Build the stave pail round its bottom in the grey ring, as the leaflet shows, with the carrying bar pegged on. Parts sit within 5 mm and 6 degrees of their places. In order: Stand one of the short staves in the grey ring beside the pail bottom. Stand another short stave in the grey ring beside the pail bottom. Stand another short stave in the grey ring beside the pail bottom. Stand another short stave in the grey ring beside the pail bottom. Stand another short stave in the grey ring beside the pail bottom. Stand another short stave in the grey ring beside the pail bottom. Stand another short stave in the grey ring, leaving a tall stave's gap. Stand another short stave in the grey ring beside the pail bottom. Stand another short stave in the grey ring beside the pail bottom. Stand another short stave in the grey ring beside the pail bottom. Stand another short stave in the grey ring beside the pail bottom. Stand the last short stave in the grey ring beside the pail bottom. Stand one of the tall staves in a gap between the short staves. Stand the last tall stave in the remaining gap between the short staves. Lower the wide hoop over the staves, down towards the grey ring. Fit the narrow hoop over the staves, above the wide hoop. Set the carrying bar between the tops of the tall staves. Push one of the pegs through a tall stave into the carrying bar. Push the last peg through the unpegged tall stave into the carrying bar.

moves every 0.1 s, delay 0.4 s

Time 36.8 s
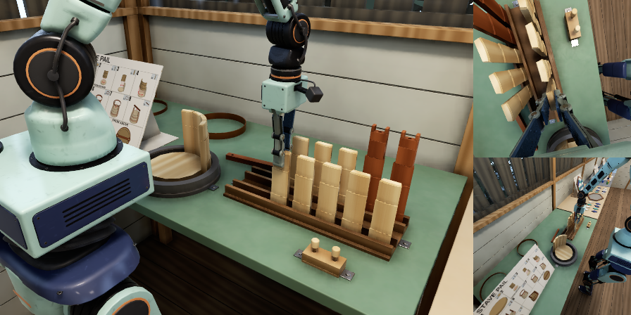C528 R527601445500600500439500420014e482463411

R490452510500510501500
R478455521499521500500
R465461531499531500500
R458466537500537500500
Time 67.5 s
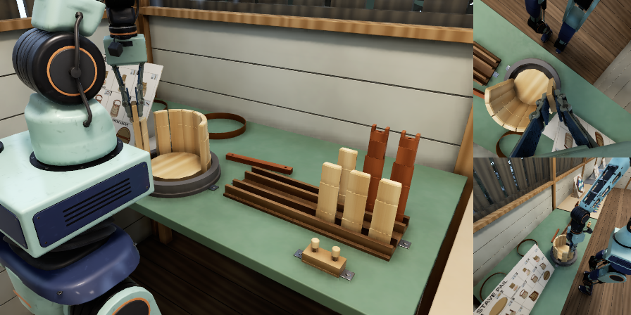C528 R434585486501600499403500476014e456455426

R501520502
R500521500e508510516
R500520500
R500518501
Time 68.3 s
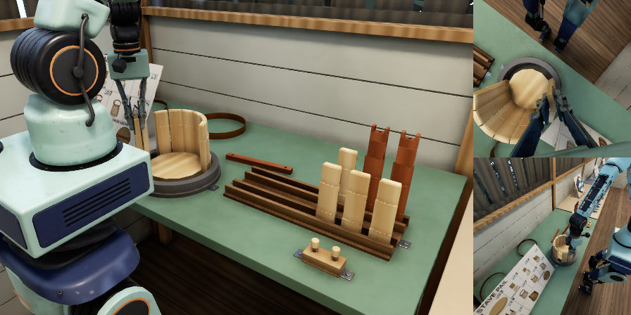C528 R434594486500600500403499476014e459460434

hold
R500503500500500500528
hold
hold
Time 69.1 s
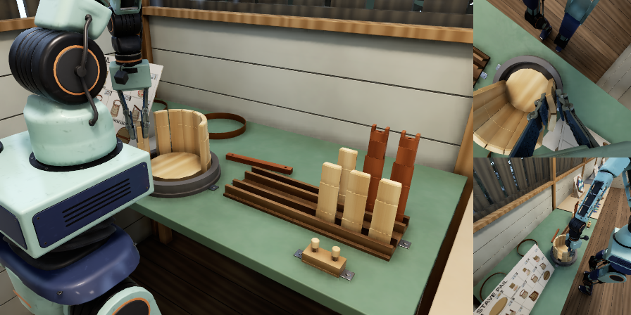C528 R435601487500600500403500476025e460462439

R500484501
R501469501
R503459499
R508457496500499500500
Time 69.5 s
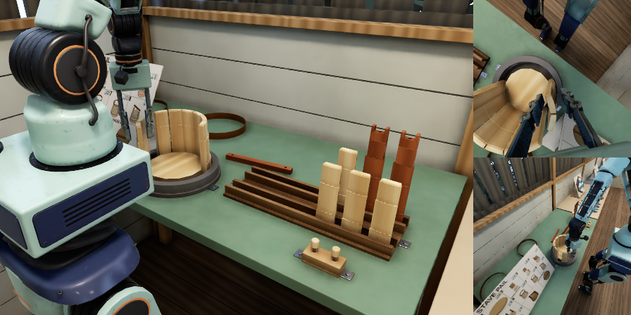C528 R435601487500600500403500476042e460462439

R521466490499496500500
R535478483499494501500
R547490477499492501500e502492467
R554498473500491500500e504495471
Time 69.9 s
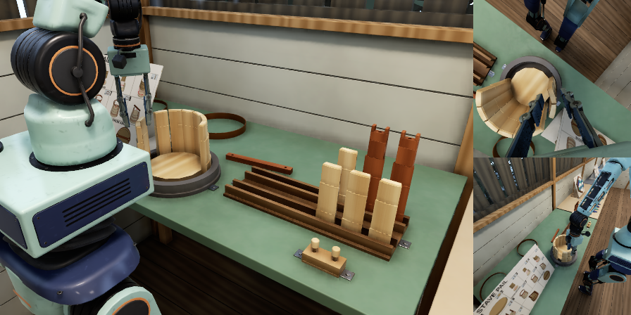C528 R435589487500600501403500476042e458457429

R556501471500491500500
R556501471499491499500
R557501472499491499500
R557501472499491499500
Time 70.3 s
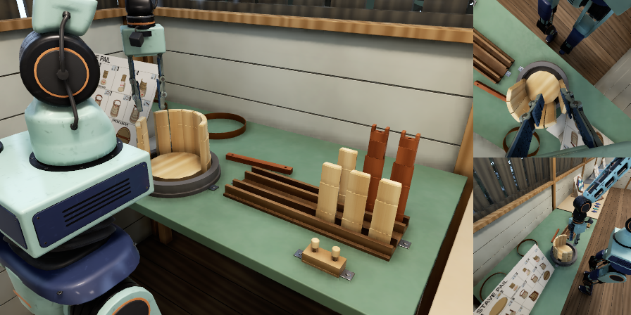C528 R449579480499600501405500468042e455451413

R557501472500491499500
R557501472500490499500e521506481
R557501472499490499500
R558501472499490499500
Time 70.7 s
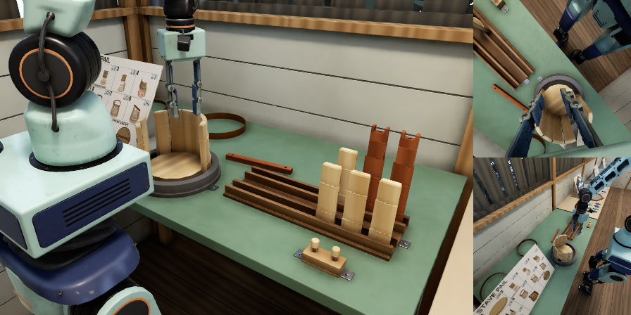C528 R473579467499600500411499455042e458450404

R557502472500491499500
R557502472500491499500
R558501471499491499500
R557501472499491499500e526519479
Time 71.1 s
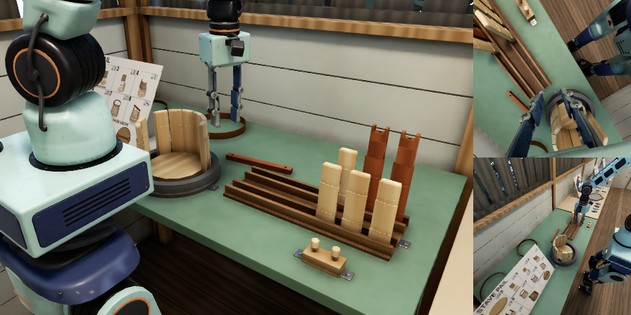C528 R497580454499600500418499443042e466453395

R557502473500491498500
R556504473500491498500
R549511476500492499500
R538521482500493499500
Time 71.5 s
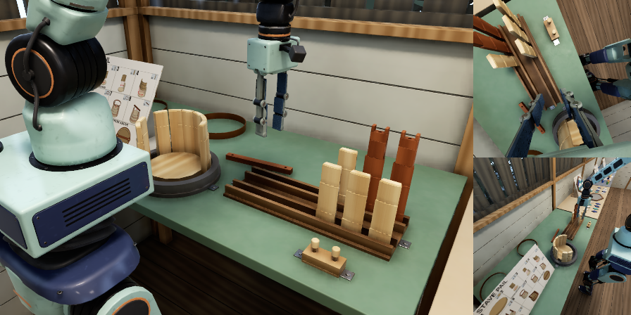C528 R522580441499600500427499432042e477459386

R522530490
R509535497
R502535501
R500530501
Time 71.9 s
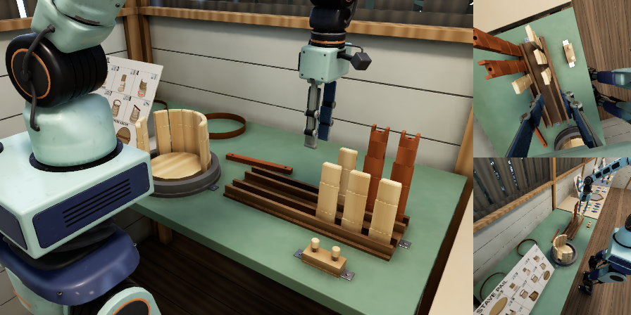C528 R545582429499600501436500423042e489469378

R499518500
hold
hold
R500499501500499500500
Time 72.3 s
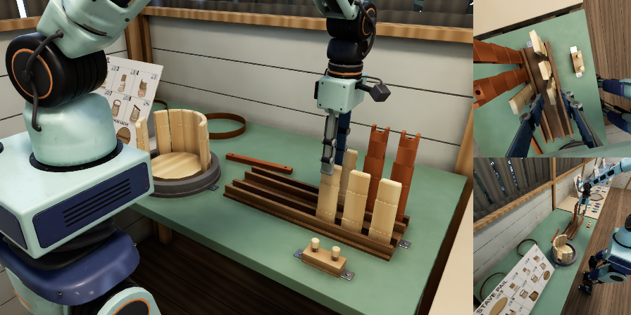C528 R551596426499600500439500421042e497477377

Re502502497
hold
hold
R500500500500500500460
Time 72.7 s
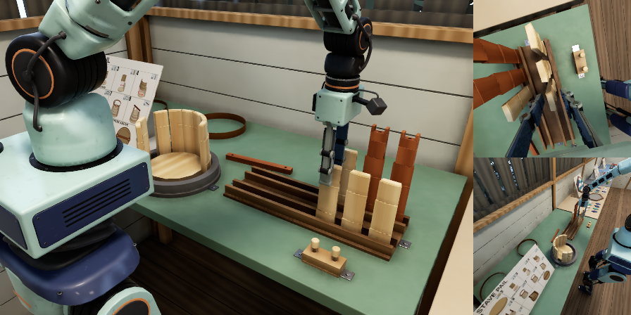C528 R551601426500600500439500421042e499479378

R500500500500500500460
R500500500500500500460
hold
hold
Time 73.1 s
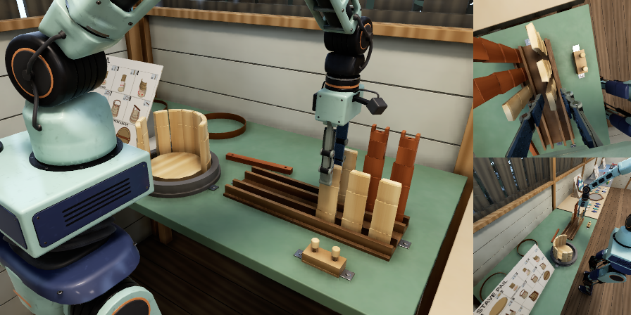C528 R551601426500600500439500420042e500479377

hold
R500497500
R500485500
R500470500
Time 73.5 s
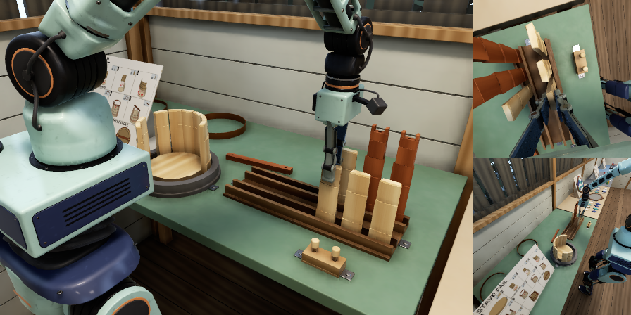C528 R551601426500600500439500420014e500479377

R499459500
R497455501499501500500
R485463506
R470474512500502501500
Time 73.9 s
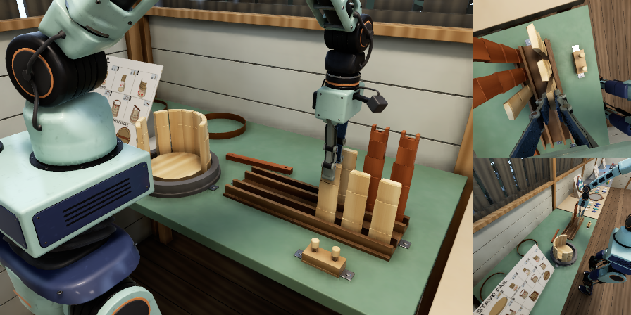C528 R551598426500600500439500420014e498478377

R456488518500503501500e475479506
R448498521500503500500e475481510
R443503523500503501500
R441503523500503501500
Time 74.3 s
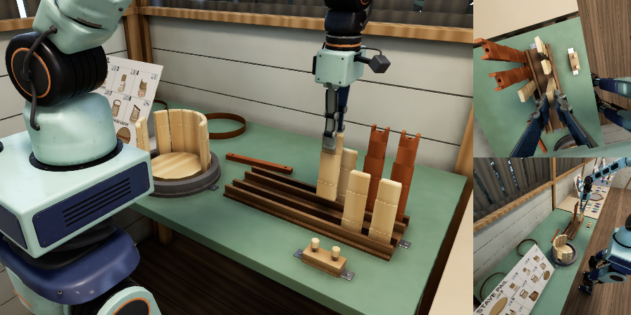C528 R550582427501600500439500421014e489469378

R442503523500504501500
R443503523500504501500
R442503524501503501500
R442503524501503501500
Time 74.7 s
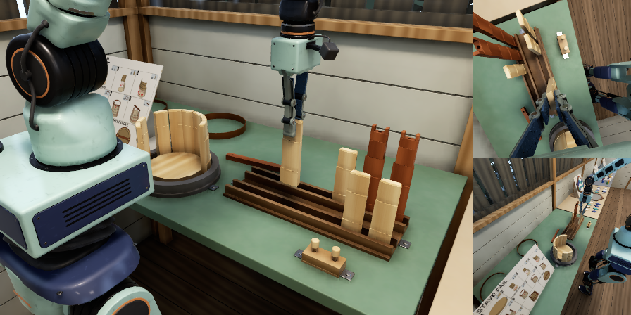C528 R527578436501600500435500424014e478460382

R443503523500503501500
R444503523500503501500e482494515
R443503523500504501500e485496514
R443503523501504501500
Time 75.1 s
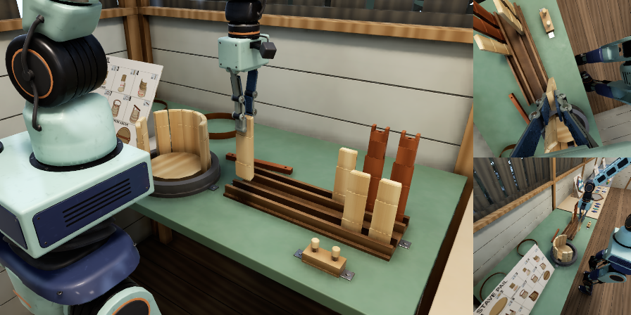C528 R502580447501600500431500427014e465453391

R442503524501503502500
R443503524500503502500
R444504525500503501500
R448505525501503501500
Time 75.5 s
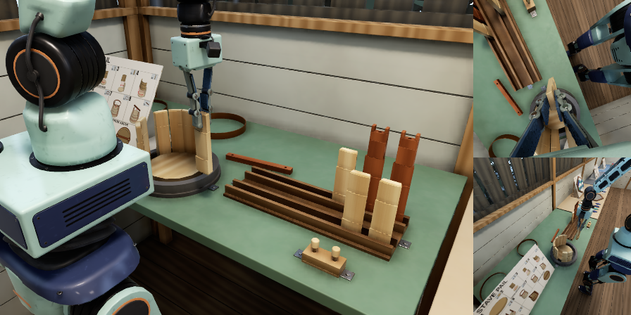C528 R480581456501600499428500431014e455450399

R457507524
R470507522
R485505514
R495502505500501501500
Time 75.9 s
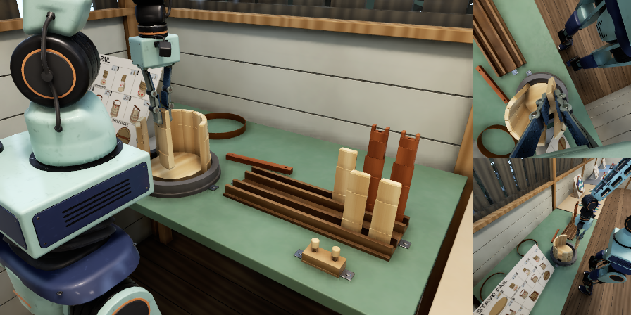C528 R453583468501600499424500435014e453450407

hold
hold
R500507502500499500500
R500515503500498500500
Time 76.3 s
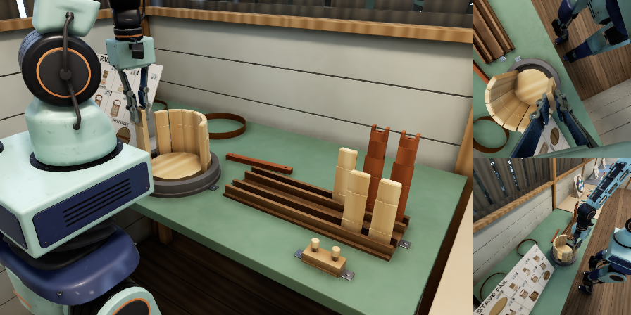C528 R439585477500600500423500436014e456453418

R500520503
R499521501
R499520501e509510519
R500518501
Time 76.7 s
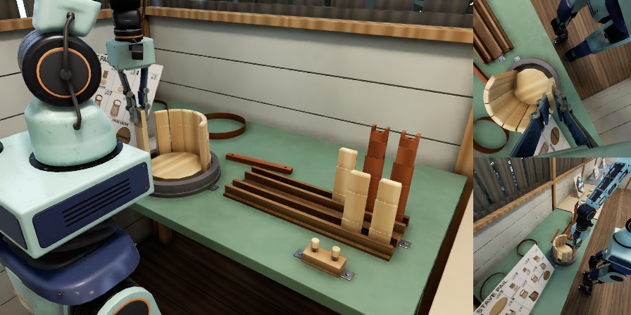C528 R439586477500600500423500437014e457453419

R500516501
R500513501
R500507501
hold
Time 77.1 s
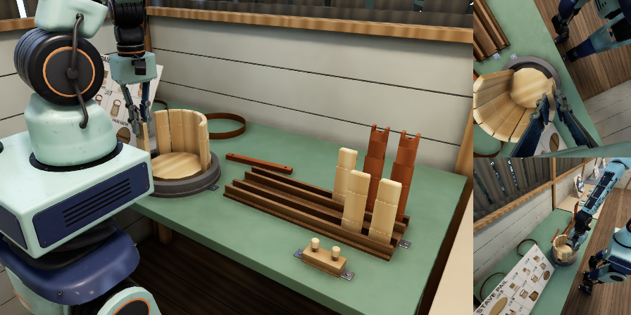C528 R439595478500600500424500436014e462458427

hold
R500503500499500500528
hold
R500503500500500500500
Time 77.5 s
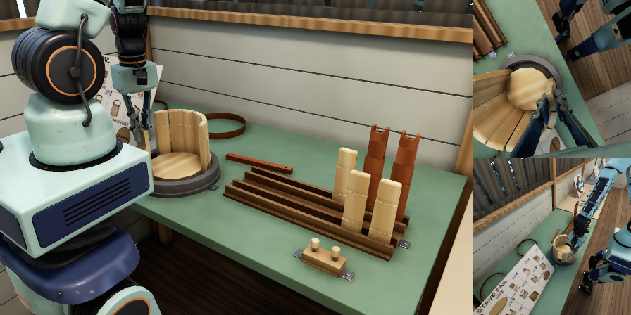C528 R439600478500600500424500435014e463460432

hold
hold
hold
R500491500
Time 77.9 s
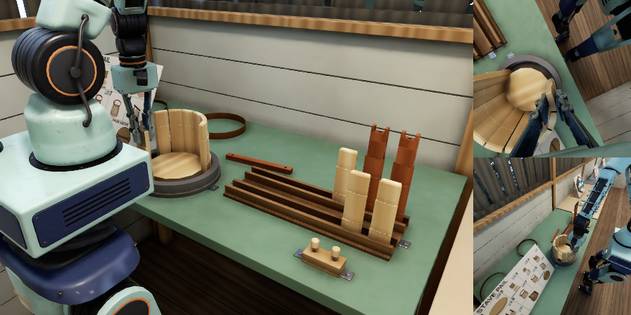C528 R439601478500600499424499435023e463461433

R500476500
R502463499
R505457499
R515461497
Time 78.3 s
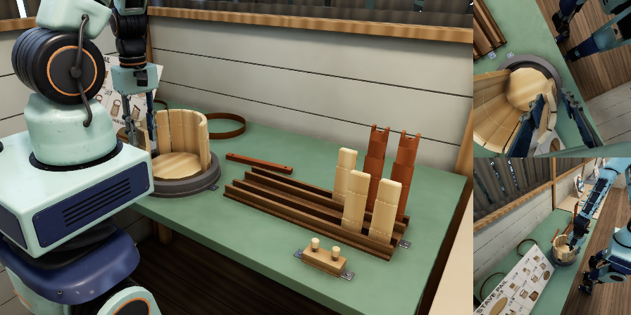C528 R439601478500600500424500435042e463460433

R531472493500499500500
R546485489500498500500
R556495486499497500500
R561500484499497500500e518503483
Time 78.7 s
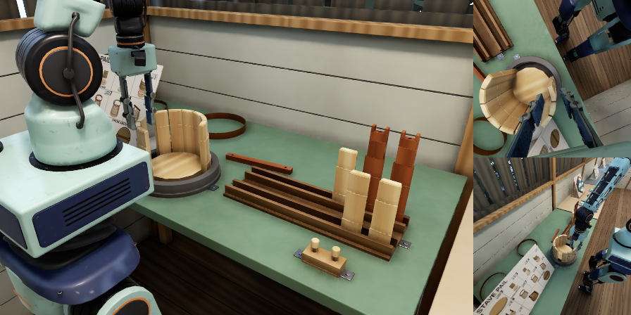C528 R440587478500600500424500435042e459454420

R562501484500497500500
R561501484500497500500
R561501484500497499500
R562501485500497499500
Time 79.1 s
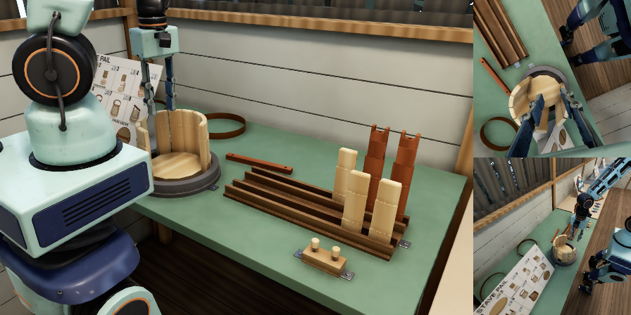C528 R457579473500600500425500433042e457451408

R562501485500497499500
R562502484500497499500
R562502484499497499500e529516486
R561502484499497499500e530519487
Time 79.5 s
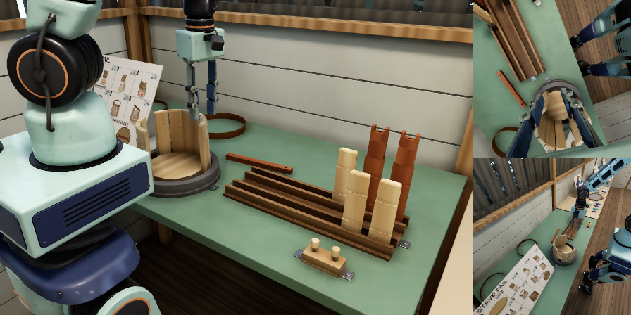C528 R481579467499600500428499430042e467453401

R561502485500497499500e527519488
R561501485500497499500e526520490
R561501485500497499500e526522492
R562502485500498498500e527524493
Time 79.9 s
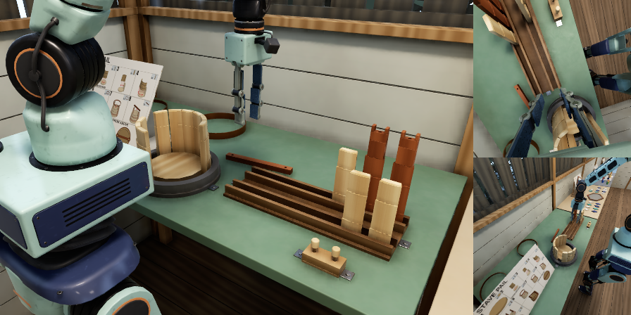C528 R510580459499600500432499426042e479460395

R562502485500498498500
R555507486500497499500
R547516488
R532526492500499499500
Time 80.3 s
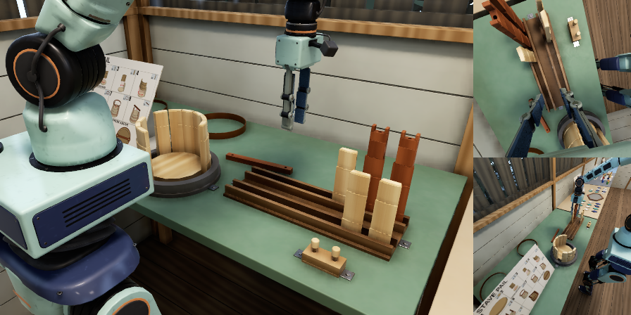C528 R537580451498600500436499423042e491469390

R516534497
R505536500
R500533501
R499523501
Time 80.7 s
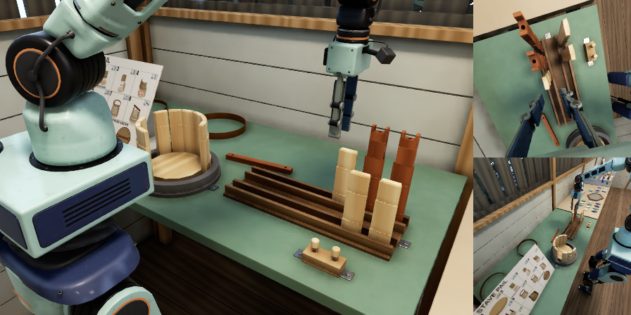C528 R561584444499600500439499421042e503481388

R499511501500499499500
hold
hold
hold
